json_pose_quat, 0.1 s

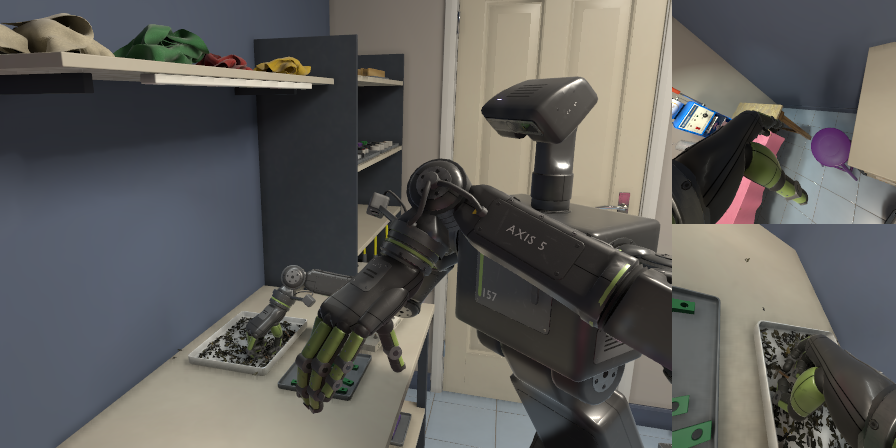R 334 -589 -1, 1 0 -100, 99 12 1, 3, tips 17 34 106, 18 61 107, 6 44 75, -10 40 66, -21 39 60. L 489 134 362, 0 0 -100, -100 0 0, 96, tips 15 12 123, 21 -106 124, 4 -106 125, -13 -107 122, -28 -104 102. Base. Camera 748 575 662, -46 -85 -24, -88 48 -1
{"right": {"position": [0.334, -0.589, -0.001], "rotation": [0.002, 0.663, 0.749, 0.002], "gripper": 0.003, "thumb": [0.017, 0.034, 0.106], "index": [0.018, 0.061, 0.107], "middle": [0.006, 0.044, 0.075], "ring": [-0.010, 0.040, 0.066], "little": [-0.021, 0.039, 0.060]}, "left": {"position": [0.489, 0.134, 0.362], "rotation": [0.000, 0.707, -0.707, -0.001], "gripper": 0.096, "thumb": [0.015, 0.012, 0.123], "index": [0.021, -0.106, 0.124], "middle": [0.004, -0.106, 0.125], "ring": [-0.013, -0.107, 0.122], "little": [-0.028, -0.104, 0.102]}, "base": [0.000, 0.000, 0.000]}

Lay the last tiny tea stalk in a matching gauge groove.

{"right": {"position": [0.333, -0.589, -0.003], "rotation": [0.001, 0.663, 0.749, 0.002], "gripper": 0.004, "index": [0.018, 0.061, 0.108], "ring": [-0.010, 0.040, 0.065], "little": [-0.022, 0.040, 0.059]}, "left": {"position": [0.489, 0.133, 0.362], "rotation": [0.000, 0.707, -0.707, 0.000]}}
